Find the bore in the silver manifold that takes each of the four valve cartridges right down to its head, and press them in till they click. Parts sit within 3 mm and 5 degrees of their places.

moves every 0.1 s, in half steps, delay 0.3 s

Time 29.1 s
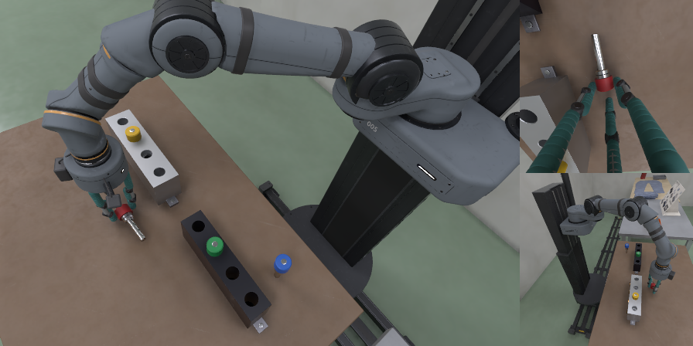C554 R440674342500600500473500404040e485563349

R500456500
R500430500
R500416500499500498500
R500410500
R502416499
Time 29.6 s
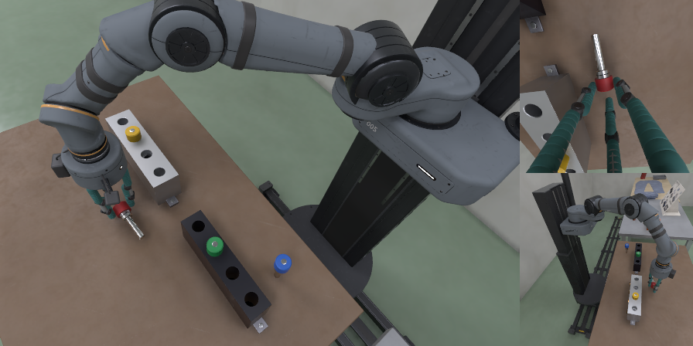C554 R440669342499600500473500404039e486559349

R502436499
R500456500
R498480501
R500494500
hold
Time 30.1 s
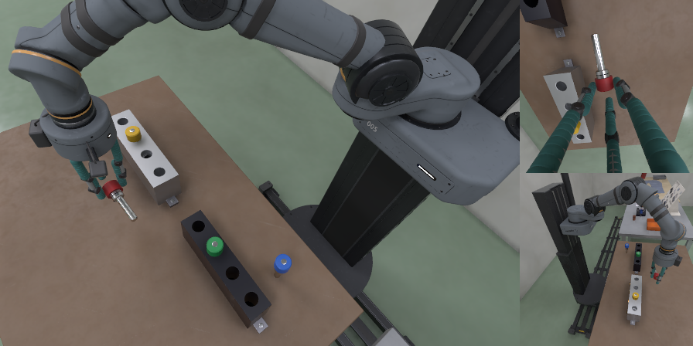C554 R440648342500600500473500404039e491545350

hold
hold
hold
hold
R501490506501492511500
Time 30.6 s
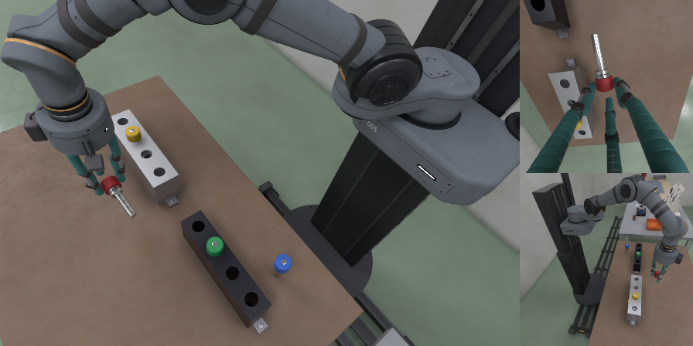C554 R440645342500600500473500404039e491544350

R502480513505484522500
R505468515505478531500
R507464519507474537500
R509464522508472538500
R510466524508472538500
R511468526508472538500
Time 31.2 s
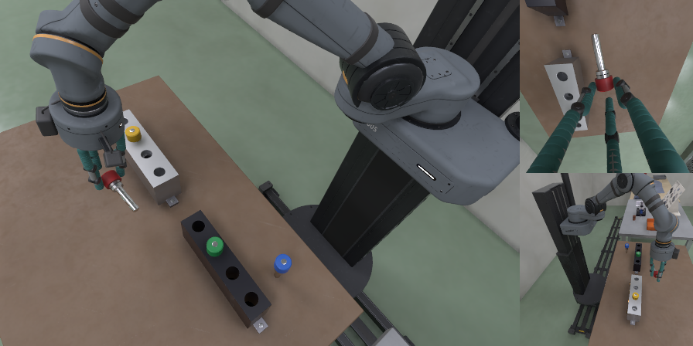C554 R440642344484599501484499401039e498533350

R511472526508470538500
R514476527507470539500
R513480529508472541500
R513482534508472541500
R515486533508470538500e496528567
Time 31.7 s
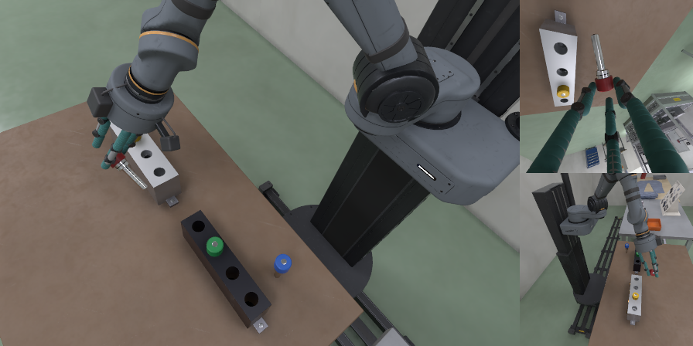C554 R443633351448585498511505401039e513520352

R514488531507470539500e502546578
R516488532508470541500e504558592
R519488533508470541500e501570607
R516490535506472542500
R516498535506470542500
